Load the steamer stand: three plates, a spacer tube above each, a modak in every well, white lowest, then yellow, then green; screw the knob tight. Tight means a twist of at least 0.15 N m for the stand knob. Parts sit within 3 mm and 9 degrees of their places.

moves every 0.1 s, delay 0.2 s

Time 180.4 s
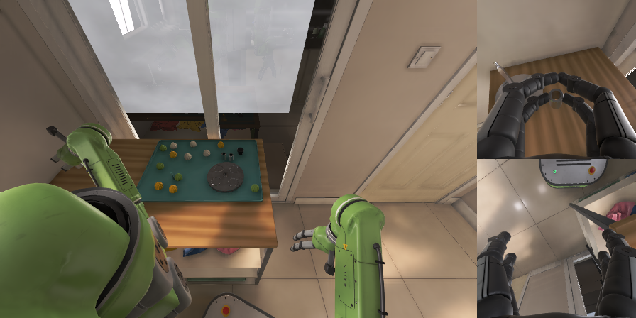C545 R563651294500600500409500542126t518426647i518574647m482574647r482426647e551616223 L348609359421555528533499594000t518507643i518496642m482484646r482515646e436623294 E525546

L460488465
L462488467500499500500
L465489470
L475491477
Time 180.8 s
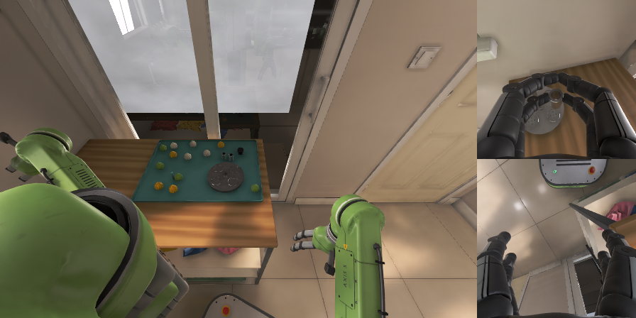C545 R563651294500600500409500542126t518426647i518574647m482574647r482426647e551616223 L330605344420555525529499596000t518507643i518496642m482484646r482515646e428620291 E525546

L485494485
L494496493
L499497497
hold
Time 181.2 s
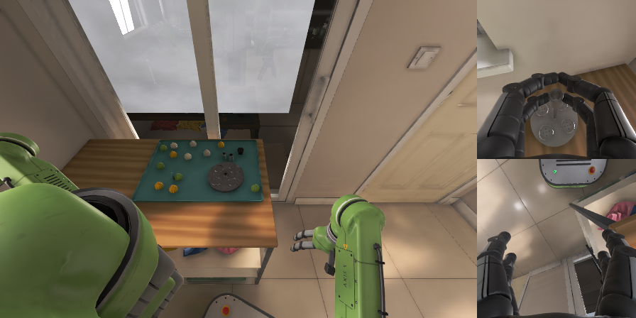C545 R563651294500600500409500542126t518426647i518574647m482574647r482426647e551616223 L321602336420555524529499596000t518507643i518496642m482484646r482515646e421617288 E525546

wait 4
L501500500
hold
L501499499
hold
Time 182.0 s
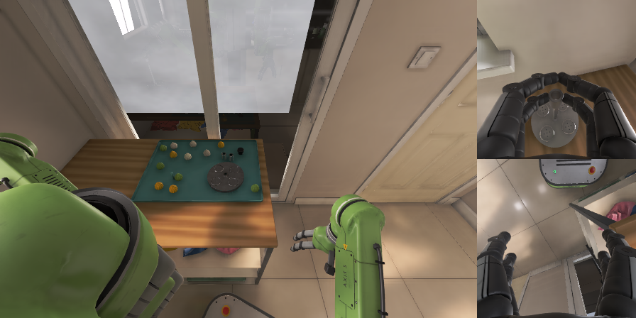C545 R563651294500600500409500542126t518426647i518574647m482574647r482426647e551616223 L320602336420555524529499596000t518507643i518496642m482484646r482515646e420616288 E525546

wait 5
L501500499
L502503499
L503507499500500501500
L503508500
L502508500
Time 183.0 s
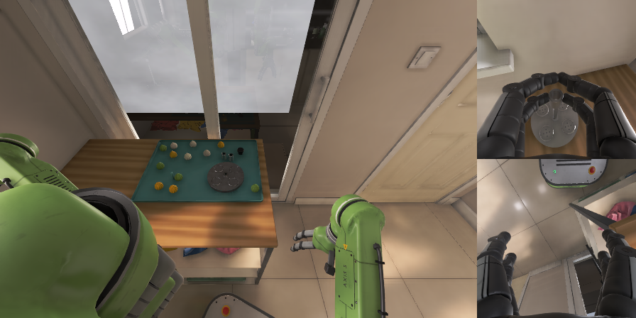C545 R563651294500600500409500542126t518426647i518574647m482574647r482426647e551616223 L321603336420555524529499596000t518507643i518496642m482484646r482515646e421617288 E525546

L501510499
L500511498
L500511498
L501512499
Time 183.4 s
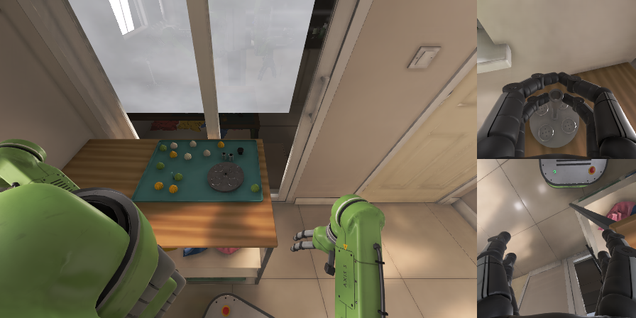C545 R563651294500600500409500542126t518426647i518574647m482574647r482426647e551616223 L321607336419554524529500596000t518507643i518496642m482484646r482515646e423620287 E525546

L501513499
L501516499
L500524499
L501533499
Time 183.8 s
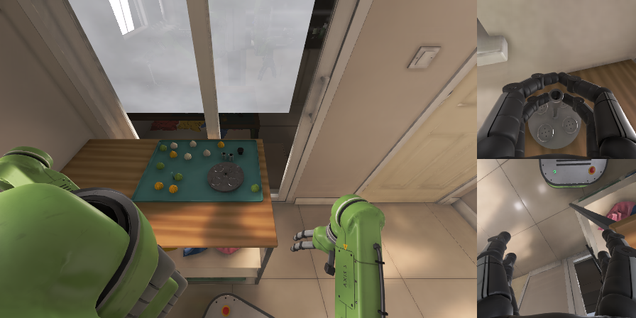C545 R563651294500600500409500542126t518426647i518574647m482574647r482426647e551616223 L321613336419554524528500596000t518507643i518496642m482484646r482515646e425622286 E525546

L501538499
L501539499500500500500
L501540499
L500537499
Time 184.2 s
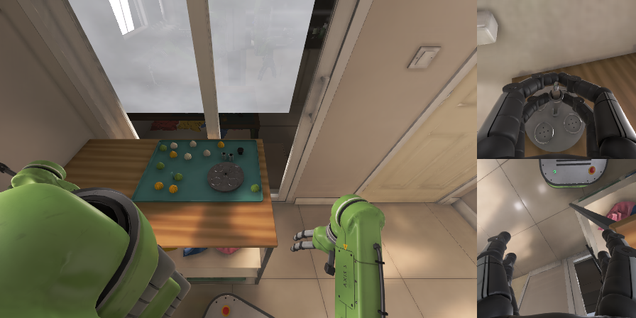C545 R563651294500600500409500542126t518426647i518574647m482574647r482426647e551616223 L321626336419554524528500596000t518507643i518496642m482484646r482515646e428628283 E525546

L501528499
L501518498
L501508499
hold
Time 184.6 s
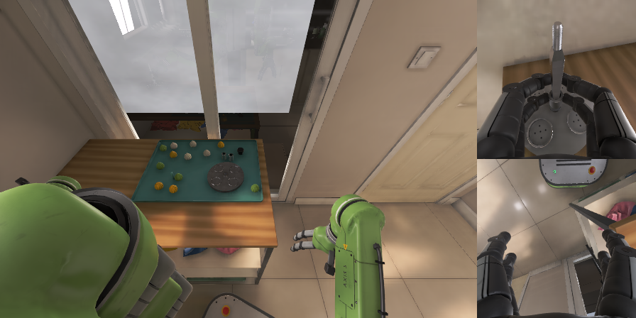C545 R563651294500600500409500542126t518426647i518574647m482574647r482426647e551616223 L321642336419554524528500596000t518507643i518496642m482484646r482515646e432633281 E525546

L501499499
hold
hold
Lt500497498i500505497m500518492r500482492
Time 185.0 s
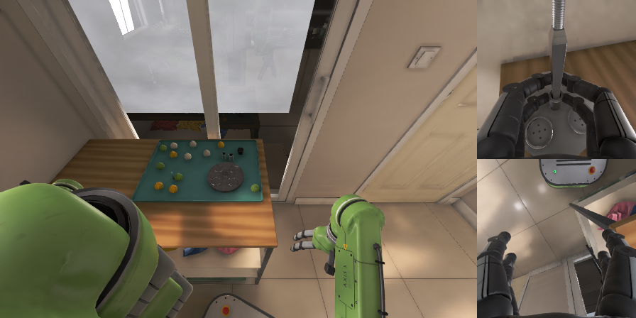C545 R563651294500600500409500542126t518426647i518574647m482574647r482426647e551616223 L321644336419554524528500596000t518507643i518496642m482484646r482515646e433633280 E525546

Lt500504501i500496502m500508497r500492497
Lt500513503i500485504m500497500r500504500
Lt500515504i500482505m500493501r500508501
Lt500511502m500493500r500508500
Lm500495500
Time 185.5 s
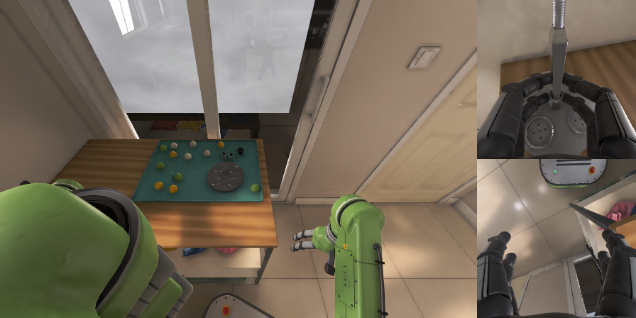C545 R563651294500600500409500542126t518426647i518574647m482574647r482426647e551616223 L321644336419554524528500596006t518513644i518491644m482482646r482517646e433633280 E525546

Li500497500m500498500r500502500
hold
hold
hold
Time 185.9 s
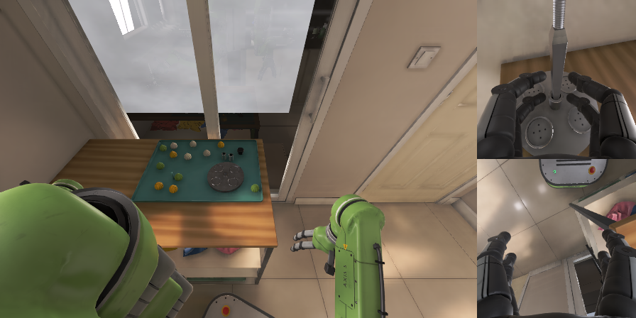C545 R563651294500600500409500542126t518426647i518574647m482574647r482426647e551616223 L321644336419554524528500596031t518523647i518477647m482476646r482524646e433633280 E525546

L504493498t500506500i500494500m500495500r500505500
L510486497500501499500t500507500i500493500m500494500r500507500
L522478495499503498500
L534475497499505497500m500497500r500503500
L541481510499507496500
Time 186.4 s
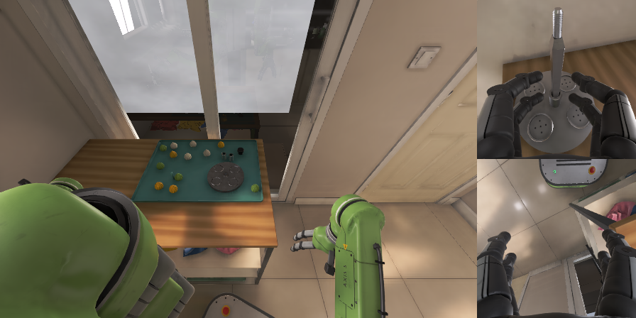C545 R563651294500600500409500542126t518426647i518574647m482574647r482426647e551616223 L324640335420555525530500596042t518529647i518471647m482472647r482529647e434633280 E525546

L543490524498509496500
L541498535497509495500
L540503539498509495500
L539504541498509495500
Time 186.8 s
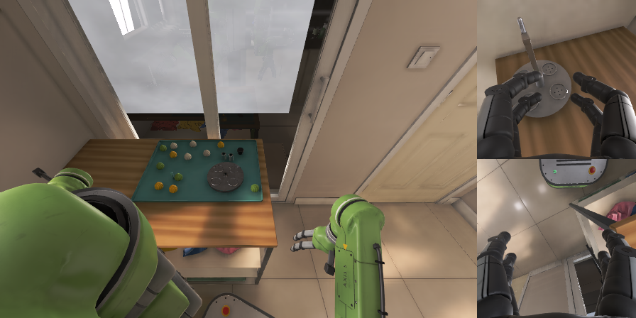C545 R563651294500600500409500542126t518426647i518574647m482574647r482426647e550616224 L341634342426560532540500592045t518530647i518470647m482470647r482530647e439633279 E525546

L538504540498510495500
L538503540498510495500
L538504539497509495500
L538504539497509496500
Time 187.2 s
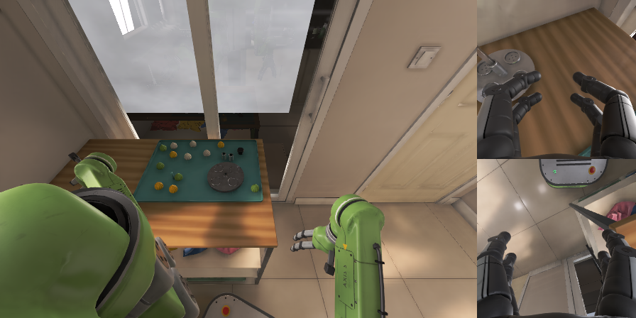C545 R563651294500600500409500542126t518426647i518574647m482574647r482426647e551616223 L358636360436566539552500585045t518530647i518470647m482470647r482530647e442631283 E525546

L538504540498510496500
L538504539498510495500
L538503539497509495500
L538503539497509496500
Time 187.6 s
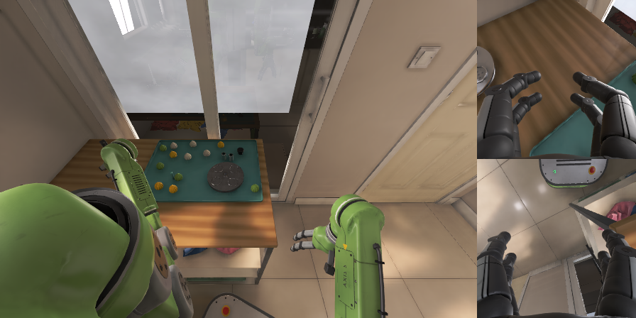C545 R563651294500600500409500542126t518426647i518574647m482574647r482426647e550616223 L375639378445571544563501578045t518530647i518470647m482470647r482530647e443629290 E525546

L538504540497510496500
L538504539497510496500
L538503539497509497500
L538503539497509497500
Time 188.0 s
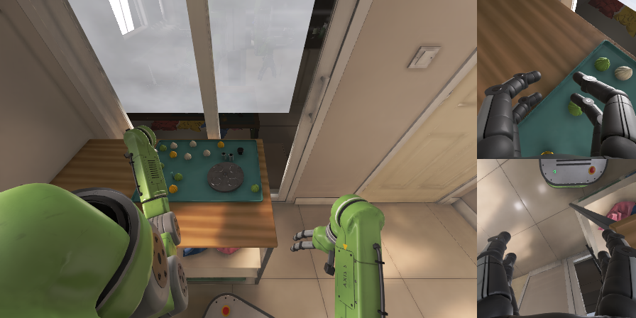C545 R563651294500600500409500542126t518426647i518574647m482574647r482426647e550616223 L391641396456577546573501568045t518530647i518470647m482470647r482530647e445625299 E525546

L538503539497509496500
L538504539497509496500
L538503539497509497500
L538503539498507498500
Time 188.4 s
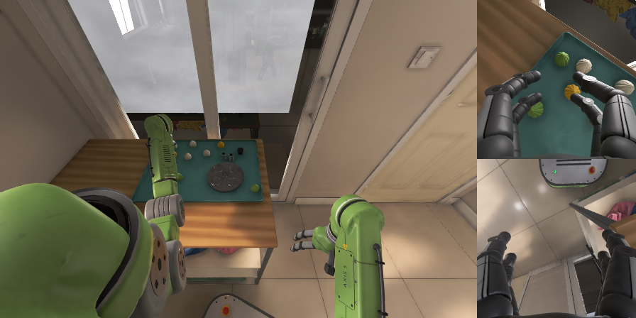C546 R563651294500600500409500542126t518426647i518574647m482574647r482426647e550616223 L408643413466581547581501558045t518530647i518470647m482470647r482530647e447619311 E525546

L538503539499505499500
L537503537
L534502534
L525501524
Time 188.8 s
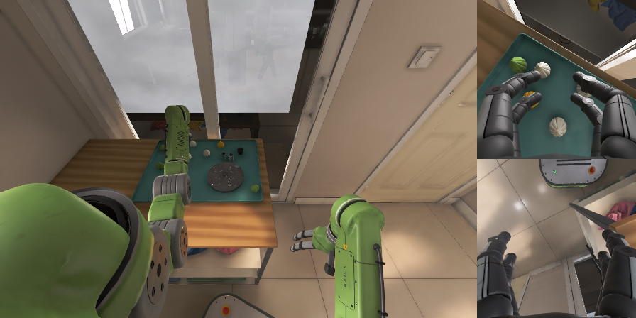C546 R563651294500600500409500542126t518426647i518574647m482574647r482426647e550616223 L425645430472584546586501551045t518530647i518470647m482470647r482530647e451609325 E525546

L515500514
L507499506
L502498501
hold
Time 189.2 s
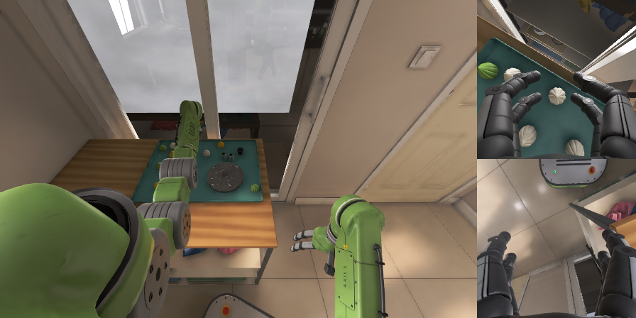C546 R563651294500600500409500542126t518426647i518574647m482574647r482426647e550616222 L434647440472584547586501551045t518530647i518470647m482470647r482530647e456601333 E525546

hold
hold
hold
L500505498
L500511498
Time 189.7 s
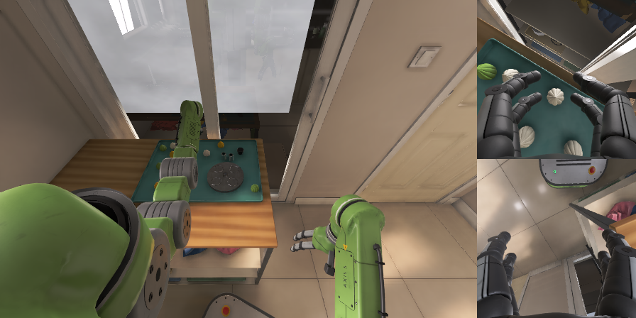C546 R563651294500600500409500542126t518426647i518574647m482574647r482426647e550616223 L434647440472584547586500551045t518530647i518470647m482470647r482530647e456601334 E525546

L500516498
L500519498
L500518498
L500513499
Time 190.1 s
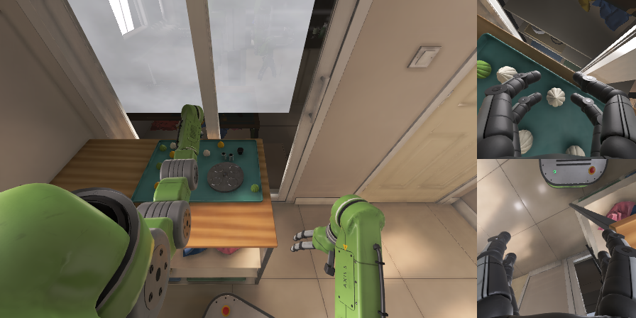C546 R563651294500600500409500542126t518426647i518574647m482574647r482426647e550616223 L434652440472584547586501551045t518530647i518470647m482470647r482530647e456602333 E525546

L500506499
hold
hold
hold
